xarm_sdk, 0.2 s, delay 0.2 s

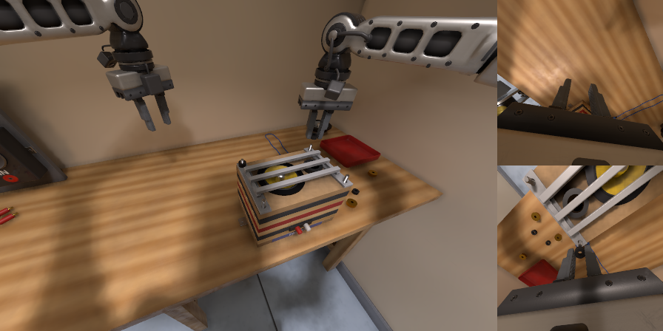R 521 -178 1082, 0 1 -100, 6 100 1, 19. L 520 229 1115, 0 0 -100, 83 -56 0, 34. Base. Head 0 40. Camera 125 0 1303, 77 0 -64, 0 -100 0
right.set_servo_cartesian([520.7, -177.6, 1082.4, 179.6, 0.0, 176.7])
right.set_gripper_position(143)
left.set_servo_cartesian([520.4, 229.0, 1114.9, -179.9, 0.0, 56.0])
left.set_gripper_position(262)
base.move(0.0, 0.0, 0.0)
head.move(-0.1, 40.1)

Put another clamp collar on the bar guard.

right.set_servo_cartesian([520.8, -177.3, 1058.6, 179.6, 0.1, 176.7])
right.set_gripper_position(0)
left.set_servo_cartesian([520.4, 229.0, 1115.2, -179.9, 0.0, 56.0])
